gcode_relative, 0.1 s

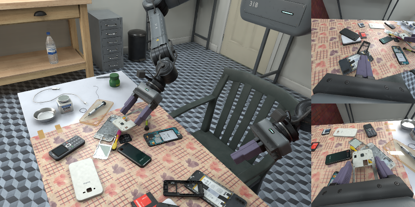R 580 -97 61, 78 13 -62, 20 -98 4, 68. L 453 265 119, 77 -28 -57, -34 -94 0, 0. Base. Camera 892 508 579, -47 -68 -56, -84 53 5

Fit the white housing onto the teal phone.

T1 G91 G1 X-14.3 Y16.7 Z-1.5 A0.6 B-0.2 C-3.9 S62.9
T2 G91 G1 X0.0 Y0.0 Z0.0 A0.0 B0.0 C0.0 S0.2
